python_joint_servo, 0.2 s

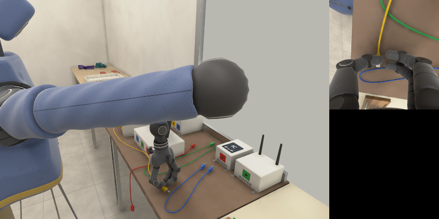R joints 111 48 -125 134 -74 -6 160, 541 -297 15, 3 -13 -99, 98 21 0, 6, tips 0 -15 159, 15 13 160, -15 13 160. Torso joints 637. Base. Camera 159 -929 658, 48 80 -37, 86 -52 0
arm.servo_j([1.935, 0.834, -2.185, 2.347, -1.289, -0.109, 2.800])
arm.gripper.move(0.006)
arm.move_thumb(0.000, -0.015, 0.159)
arm.move_index(0.015, 0.013, 0.160)
arm.move_middle(-0.015, 0.013, 0.160)
torso.move(0.637)
base.move(0.000, 0.000, 0.000)

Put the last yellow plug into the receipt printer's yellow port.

arm.servo_j([1.938, 0.882, -2.176, 2.345, -1.262, -0.092, 2.698])
arm.gripper.move(0.019)
arm.move_thumb(0.000, -0.022, 0.159)
arm.move_index(0.015, 0.019, 0.160)
arm.move_middle(-0.015, 0.019, 0.160)
